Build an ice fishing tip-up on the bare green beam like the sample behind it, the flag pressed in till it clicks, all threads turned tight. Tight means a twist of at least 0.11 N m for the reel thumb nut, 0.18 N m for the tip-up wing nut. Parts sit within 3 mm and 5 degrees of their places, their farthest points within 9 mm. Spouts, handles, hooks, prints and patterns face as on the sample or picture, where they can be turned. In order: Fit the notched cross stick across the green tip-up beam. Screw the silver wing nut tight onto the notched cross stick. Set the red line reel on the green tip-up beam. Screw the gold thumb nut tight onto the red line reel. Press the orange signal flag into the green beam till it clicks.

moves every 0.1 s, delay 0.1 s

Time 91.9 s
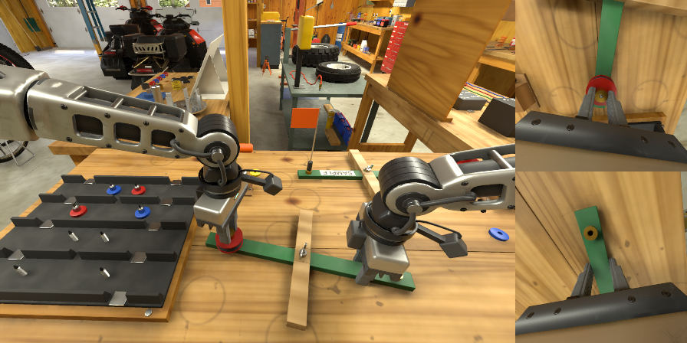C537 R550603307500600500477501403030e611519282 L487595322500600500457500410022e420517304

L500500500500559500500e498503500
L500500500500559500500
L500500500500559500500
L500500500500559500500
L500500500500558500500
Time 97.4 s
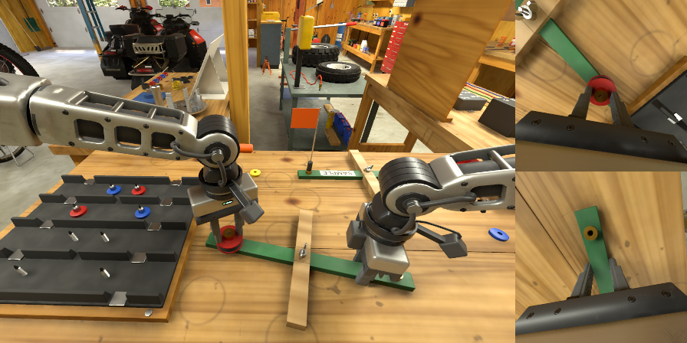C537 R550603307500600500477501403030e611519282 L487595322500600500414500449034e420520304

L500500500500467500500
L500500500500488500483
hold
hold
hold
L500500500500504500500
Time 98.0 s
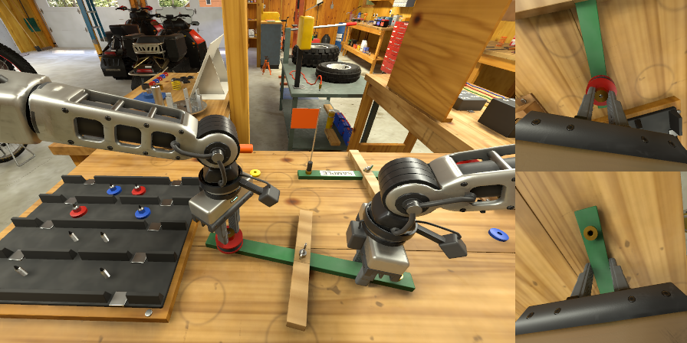C537 R550603307500600500477500403030e611519282 L487595322500600500442500419023e420519304

L500500500500524500500
L500500500500545500500
L500500500500554500500e499502500
L500500500500555500500
L500500500500555500500
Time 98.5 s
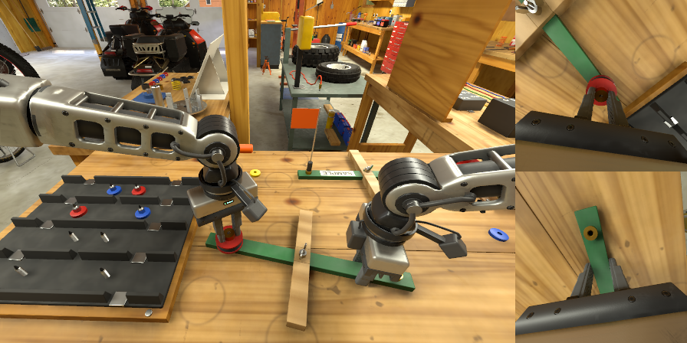C537 R550603307500600500477501403030e611519282 L487595322500600500407500462023e420520304

L500500500500556500500
L500500500500556500500
L500500500500555500500
L500500500500555500500e500501500
L500500500500556500500
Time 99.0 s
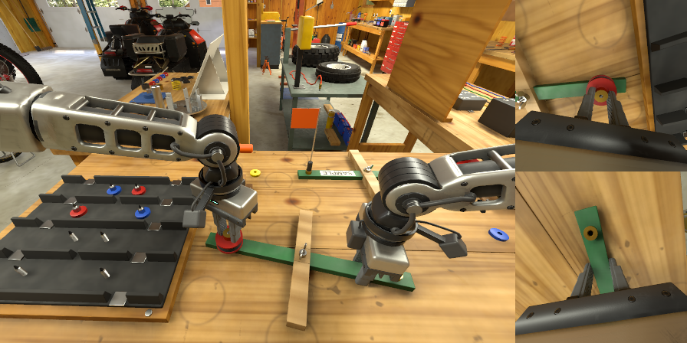C537 R550603307500600500477500403030e611519282 L487595322500600500421500561023e419523304

L500500500500556500500
L500500500500556500500
L500500500500556500500
L500500500500556500500e500500500
L500500500500555500500
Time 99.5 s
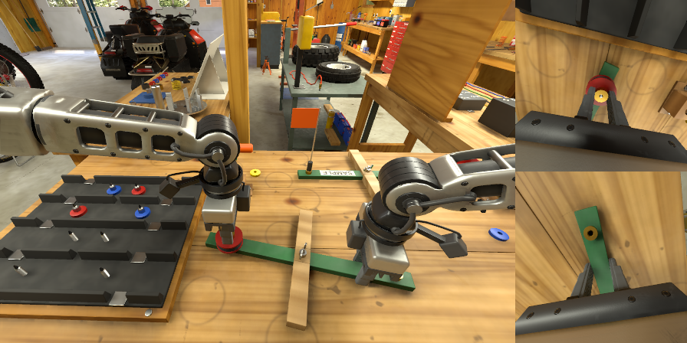C537 R550603307500600500477501403030e611519282 L487595322500600500525500597023e418524304

L500500500500555500500
L500500500500556500500
L500500500500556500500
L500500500500556499500e500501500
L500500500500554499500
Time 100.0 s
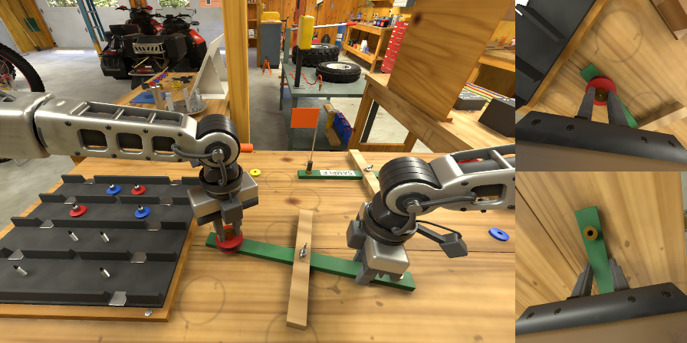C537 R550603307500600500477501403030e611519282 L487595322500600500593500536023e418526305

L500500500500548500500
L500500500501541500504
L500500500500535500500
L500500500500528500504
L500501500500517500500
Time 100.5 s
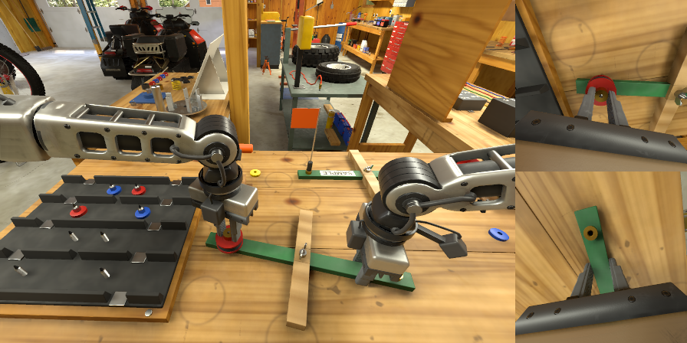C537 R550603307500600500477500403030e611519282 L487595322500600500589500455023e418527305

hold
hold
hold
hold
L500500500500511500500
L500500500500520500500e501497500
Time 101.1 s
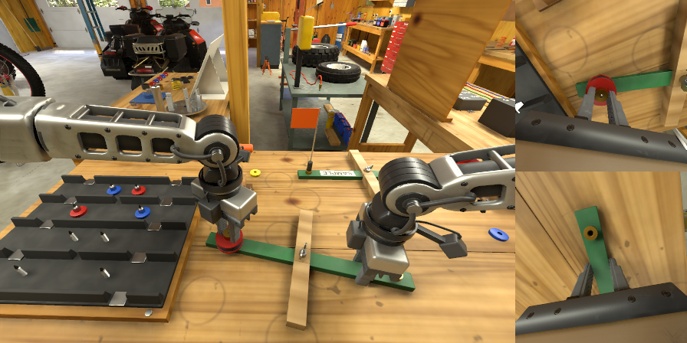C537 R550603307500600500477501403030e611519282 L487595322500600500582500442023e418527305

L500500500500515500500
L500500500500506500504
hold
hold
hold
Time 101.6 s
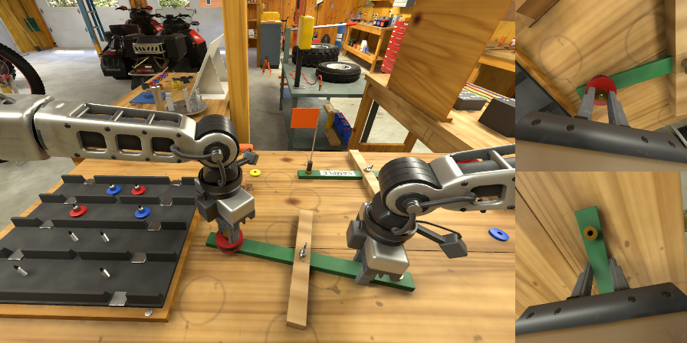C537 R550603307500600500477500403030e611519282 L487595322500600500569500427023e418527304

hold
R500499500500499500522 L500500500500500500513
hold
R500500500
hold
R500494500 L500496500
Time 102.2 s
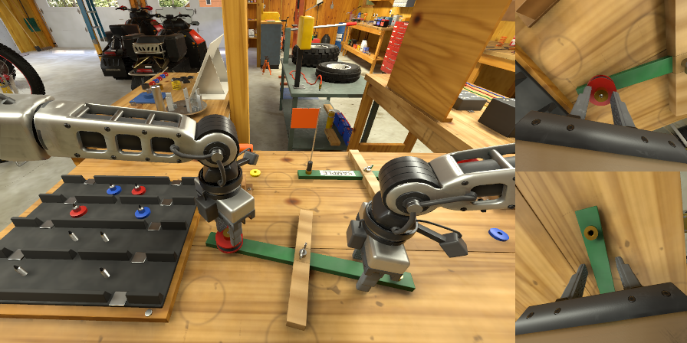C537 R550603307500600500478501403052e611519282 L487595322500600500569500427036e418527304

R500482500500501500500 L500488500
R505469501499511498500 L500477499
R513461502498528496500 L500468500
R523462505497541494480e506483485 L500468500
R532470506495545494500e507487484 L500474500
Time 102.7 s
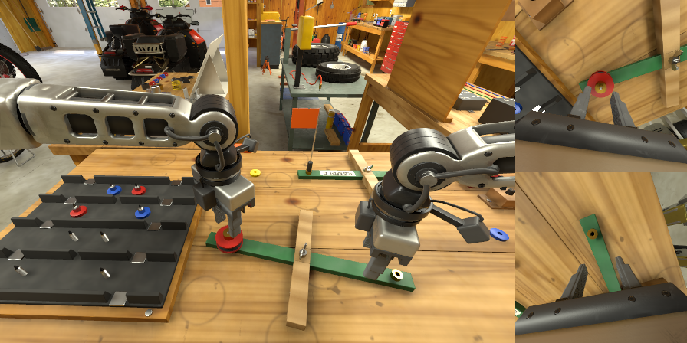C537 R553591308503600499459500409052e612514278 L487586322500600500569500427036e417522304

R537479507494546494500 L500483500
R538487507493546495500
R537492507492546497500e512512488
R536494507492546498500
R535496507492545499500
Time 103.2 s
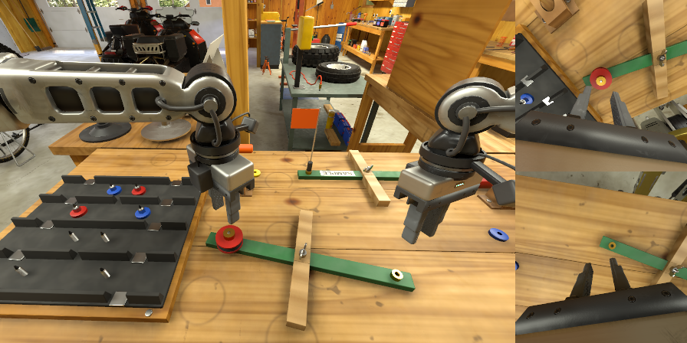C537 R572580311504598482404499474032e618513269 L487578322500600500569500427036e417519303

R533497508492545500500 L500500500
R531498508492545501500
R531499509493546503500
R530499509494546504500
R530498510495545505500
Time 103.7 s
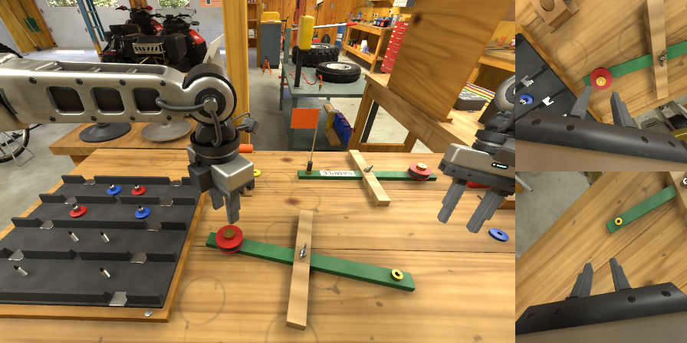C537 R590578316481594473418500558032e623518262 L487578322500600500569500427036e417519303

R530498512496545507500
R531498513497546507500
R532498514498546507500
R533498515500545508500
R535498515501545508500
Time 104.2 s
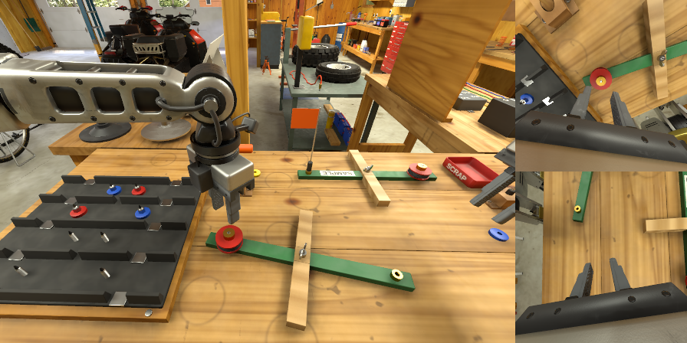C537 R607577322453588496492500600032e628525252 L487578322500600500569500427036e417519303

R537497516503546507500
R538497517504546507500
R540498517505545506500
R544499518506546505500
R547499518507546504500
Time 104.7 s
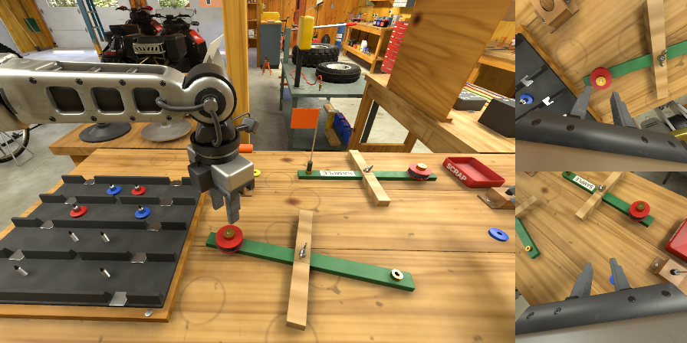C537 R630576332461579547577499564032e631534236 L487578322500600500569500427036e417519303

R549502520507545503500
R551506523507542502500
R542509524506531501500
R526513522503515500500
R513512516
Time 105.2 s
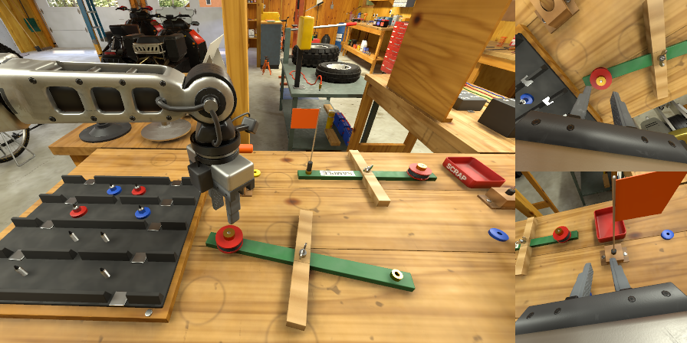C537 R654578343499571570600500500032e631534236 L487578322500600500569500427036e417519303

R505506507
R501501501500500499500
hold
hold
R503506504500499500500
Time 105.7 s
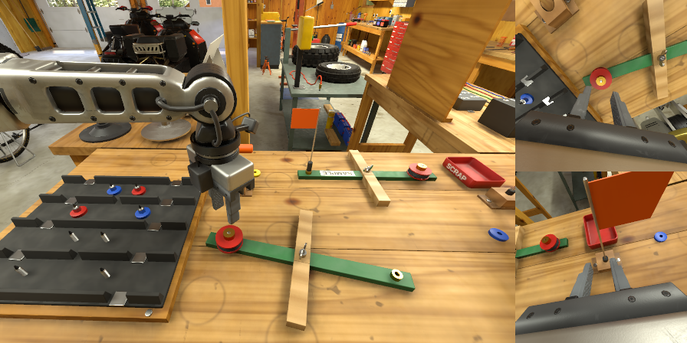C537 R657581347503571571600499497032e631533241 L487578322500600500569500427036e417519303

R506512509500499501500
R505518515499499501500
R503521519499499500500
R501518517
R500512512
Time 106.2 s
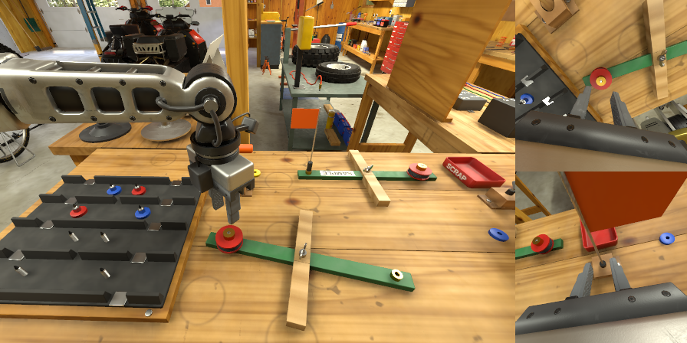C537 R659588353501571570600500498032e629532250 L487578322500600500569500427036e417519303

R500505506
R500502502
hold
hold
R500500500500500500468
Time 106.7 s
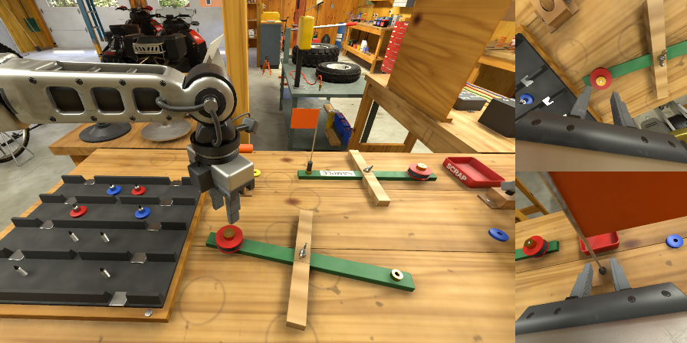C537 R659591356501571570600500498032e628533255 L487578322500600500569500427036e417519303

hold
hold
hold
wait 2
R500491499 L510500498500500500504
R500479499 L521500495
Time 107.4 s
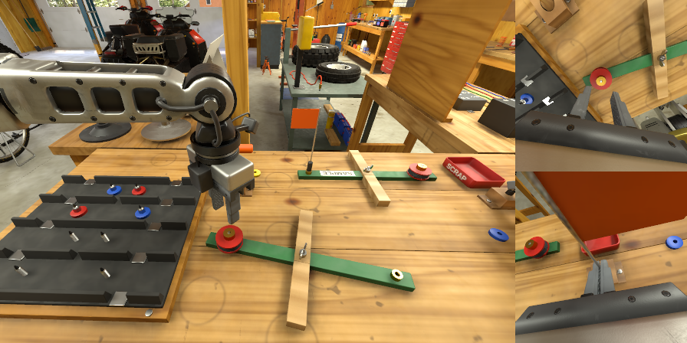C537 R659591356501571571600500498002e628533255 L487578322500600500569500427036e417519303

R501470499 L532500492
R501468499 L539502491
R500470500e500490496 L544504490
R500475500e500490498 L545507490e544500507
R499485500 L544513490e542503505
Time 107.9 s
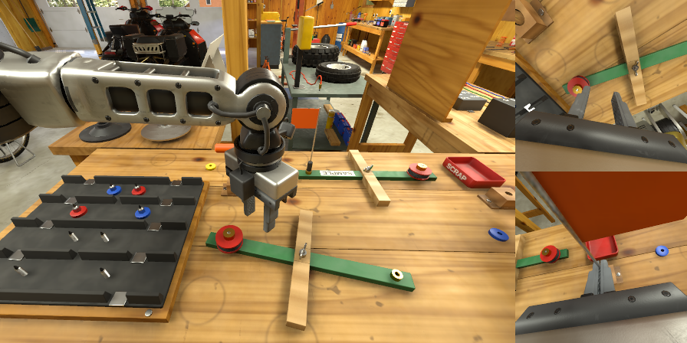C537 R659576356501571570600500498002e629529252 L504579318500600500569500427040e433519308

L540519491e539507503
R500500501 L529528493e529514502
L517533496
L507530499
L502522499
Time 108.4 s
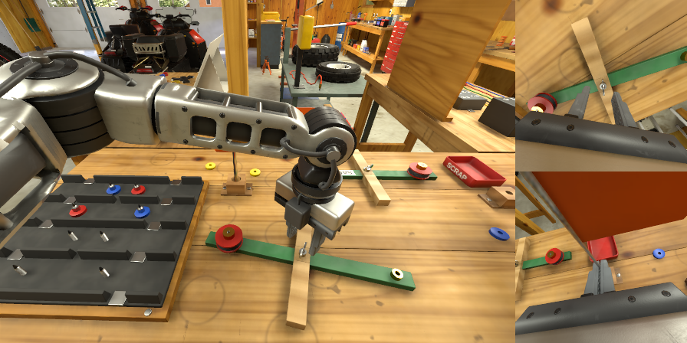C537 R659572356501571570600500498002e628527252 L522591314500600500569500428040e452524309

L500511500
L500503500
hold
L499500500500500500460
hold
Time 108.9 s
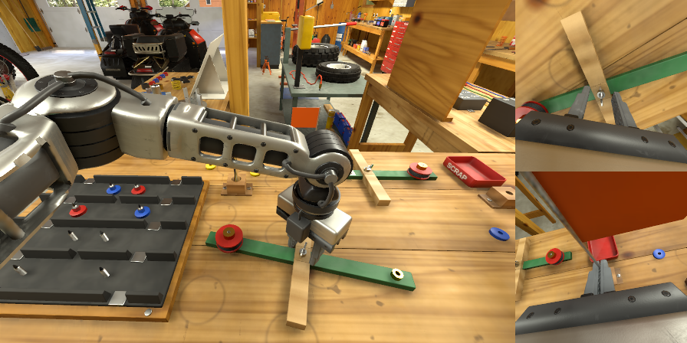C537 R659572356501571570600500498002e628527252 L523597313500600500569500427040e453527310

hold
hold
hold
L500502500500503500500
L500504500500506500500
L500506500500507500500
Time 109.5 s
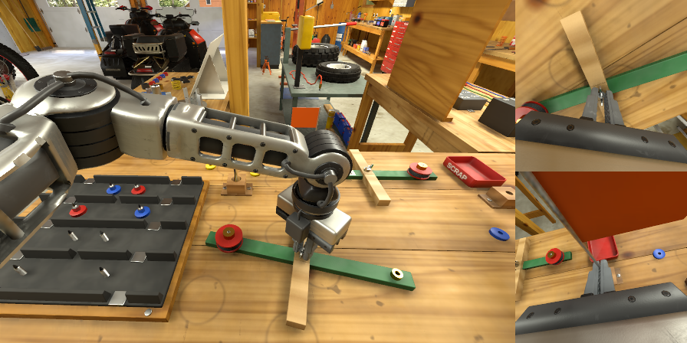C537 R659572356501571570600500498002e628527252 L523597313500600500568500427013e452527310

L500507500500508500500
L500507500500511500500
L500507500500513500500
L500507500500513501500
L500507500499513501500
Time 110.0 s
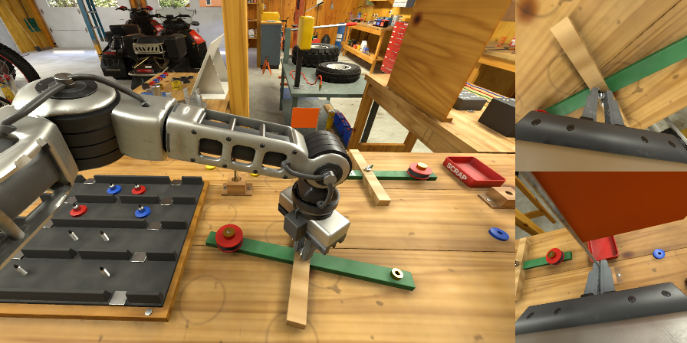C537 R659572356501571570600500498002e629527252 L523597314501600501553500415013e452528310

L500507500499509500500
hold
hold
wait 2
R501501501
hold
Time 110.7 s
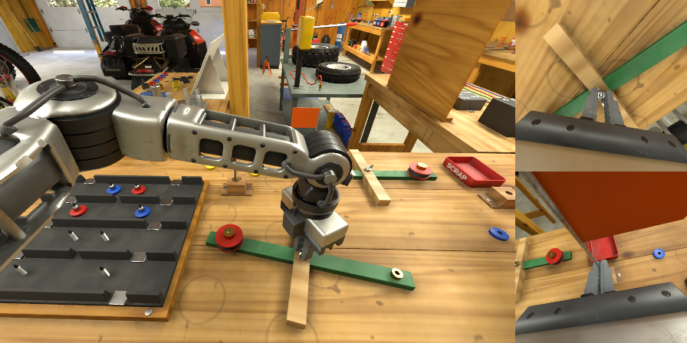C537 R659572356501571570600500498002e629527252 L523597314500600500546500411013e452528310

R500501502
hold
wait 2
L500504500
L500502500500501500531
hold
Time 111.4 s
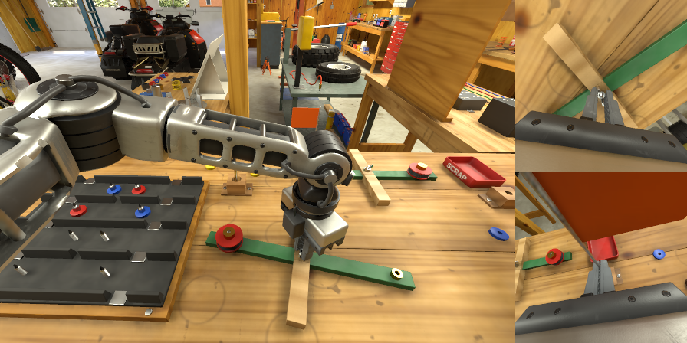C537 R659572357501571570600500498002e628527253 L523597314500600500545500411013e452528310

L500501500
hold
L500498500
L500490500
L499480500
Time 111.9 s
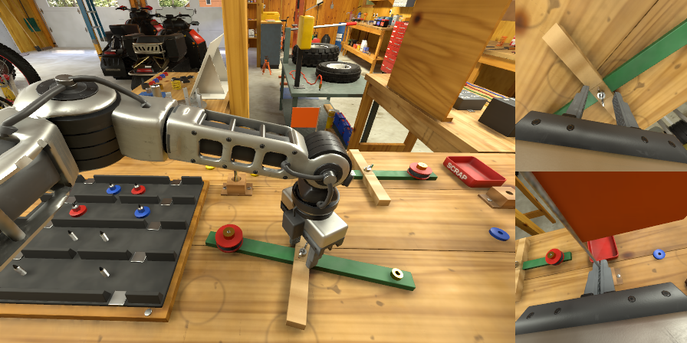C537 R659572356501571570600500498002e628527253 L523597313500600500545500411044e452528310

L495470500
L487464501
L474468502
L463478502
L457487503
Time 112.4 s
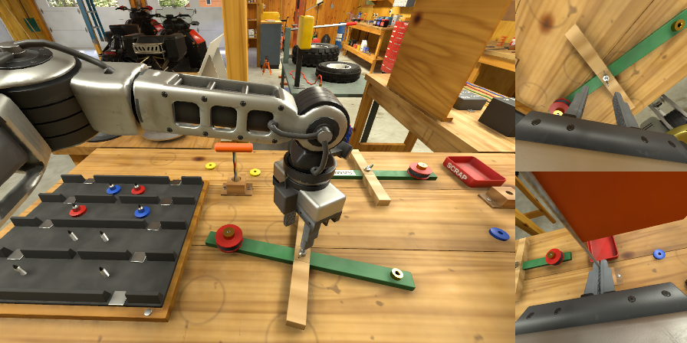C537 R659572356501571570600500498002e628527253 L517582314501600501545500411044e445520309

L458492503e460493493
L465497502
L475500501
L487501501
L496500501
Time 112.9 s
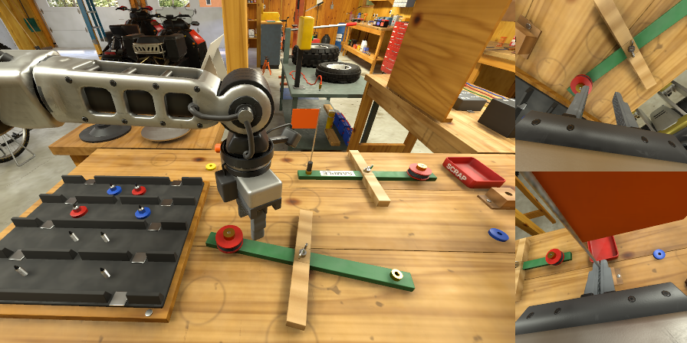C537 R659573356501571570600500498002e628527253 L497578315501600500545500410044e425518306

hold
hold
hold
Re501506499 L500500500
hold
Re501509498
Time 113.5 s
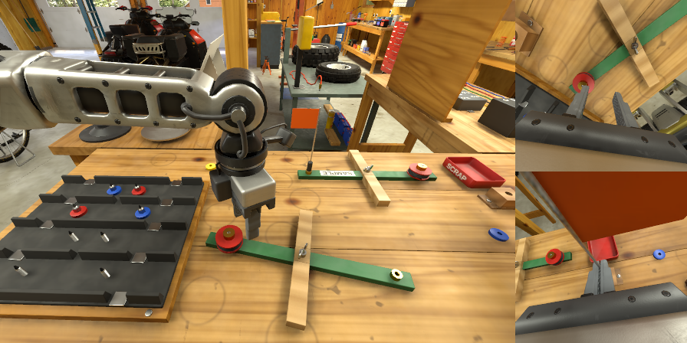C537 R659573357501571570600500499002e629528252 L496578315500600500545500411044e424518305

hold
Re501509499
hold
Re500509499 Le500499500
hold
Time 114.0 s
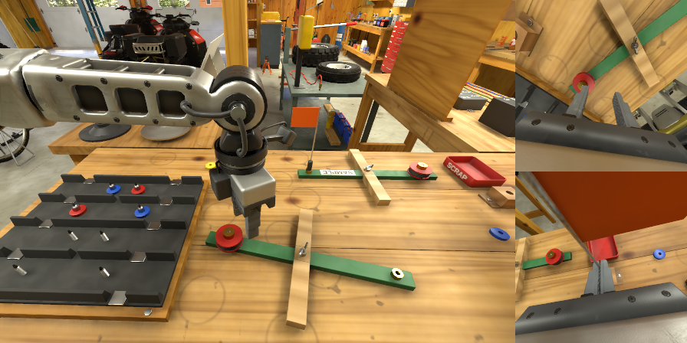C537 R659572356501571570600500498002e629532252 L496578315500600500545500411044e424518305

Re500509500 Le500499500
hold
Re500509500 Le500499500
hold
Re499509501 Le500500500
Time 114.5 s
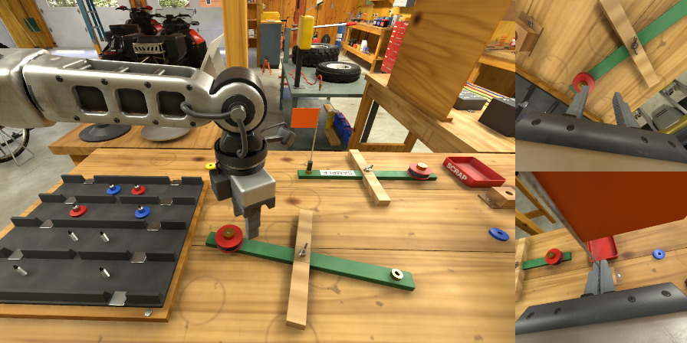C537 R659572356501571570600500498002e629537252 L496578315501600500545500411044e424518305

hold
Re498510500
R497498501503498500500
R485496504509494500500
R474489507516490501500
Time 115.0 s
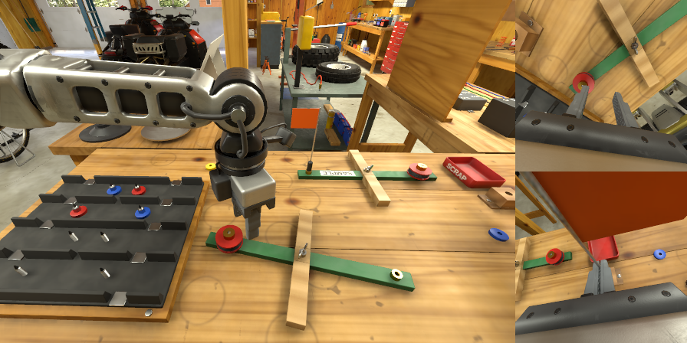C537 R659573356500570571600500500002e629541252 L496578315500600500545500411044e424518305

R466487508520490502500
R463487509521492502500
R461487507521494502500
R460488505519496503500
R459489504517498503500
